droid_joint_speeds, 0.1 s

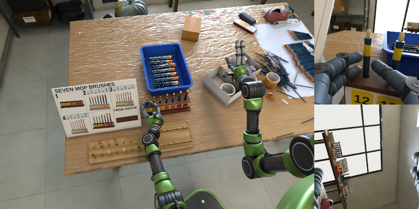R joints 25 5 131 0 -70 0, 598 -462 1159, 88 -41 26, -23 11 97, 126, tips 0 -75 146, 12 74 147, -12 74 147. L joints -19 19 58 108 -35 -23, 737 -55 858, 98 -21 -1, -21 -98 -3, 13, tips 0 16 145, 12 -14 146, -12 -14 146. Torso joints 583. Base. Camera 195 296 1912, 41 -32 -85, -57 -82 3

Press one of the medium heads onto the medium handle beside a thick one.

[0.00, 0.00, 0.00, 0.00, 0.00, 0.00, 0.00, 0.000, 0.000, 0.000, 0.000, 0.000, 0.000, 0.000, 0.000, 0.000, -0.01, -0.04, 0.06, -0.02, 0.01, 0.03, 0.89, 0.000, 0.000, 0.000, 0.000, 0.000, 0.000, 0.000, 0.000, 0.000, 0.000, 0.000, 0.000, 0.00]
